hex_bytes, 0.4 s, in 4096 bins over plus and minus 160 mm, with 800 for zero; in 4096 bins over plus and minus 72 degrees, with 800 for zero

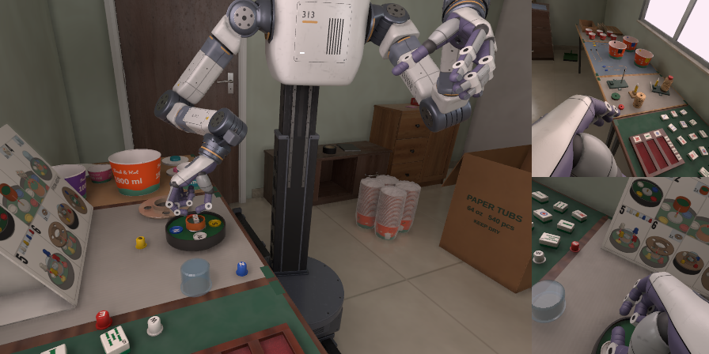R -158 343 621, 10 96 -25, -93 0 -36, 7, tips 17 32 106, 18 63 108, 6 43 74, -10 41 66, -21 40 59. L 242 16 488, -71 67 -20, -32 -5 95, 96, tips 15 12 123, 21 -106 124, 4 -106 125, -13 -107 122, -28 -104 102. Base. Camera 1200, 1 36 93, 100 -3 0

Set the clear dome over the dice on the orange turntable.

B4C8A395280A9687E0EFC800800800800800800800800800800800800800800800800800800800800800000800800800800800800800800800800800800800800800800800800
